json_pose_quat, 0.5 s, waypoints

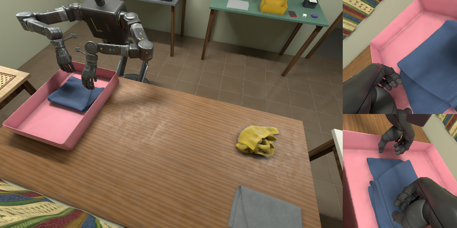R 489 -27 128, -8 -7 -99, 77 63 -11, 8, tips 15 35 125, 21 58 126, 4 59 126, -12 59 122, -27 61 109. L 550 148 107, 0 0 -100, -100 4 0, 52, tips 15 -13 124, 21 -80 125, 4 -81 125, -12 -81 121, -28 -83 109. Base. Camera 1122 851 870, -55 -16 -82, -31 95 2
{"right": {"position": [0.489, -0.027, 0.128], "rotation": [0.021, -0.427, -0.903, 0.050], "gripper": 0.008, "thumb": [0.015, 0.035, 0.125], "index": [0.021, 0.058, 0.126], "middle": [0.004, 0.059, 0.126], "ring": [-0.012, 0.059, 0.122], "little": [-0.027, 0.061, 0.109]}, "left": {"position": [0.550, 0.148, 0.107], "rotation": [0.000, -0.693, 0.721, 0.002], "gripper": 0.052, "thumb": [0.015, -0.013, 0.124], "index": [0.021, -0.080, 0.125], "middle": [0.004, -0.081, 0.125], "ring": [-0.012, -0.081, 0.121], "little": [-0.028, -0.083, 0.109]}, "base": [0.000, 0.000, 0.000]}

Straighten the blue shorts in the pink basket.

{"right": {"position": [0.484, -0.004, 0.063], "rotation": [0.020, -0.378, -0.924, 0.049], "middle": [0.004, 0.058, 0.126]}, "left": {"position": [0.556, 0.146, 0.036], "rotation": [0.000, -0.711, 0.704, 0.001], "ring": [-0.012, -0.081, 0.122]}}
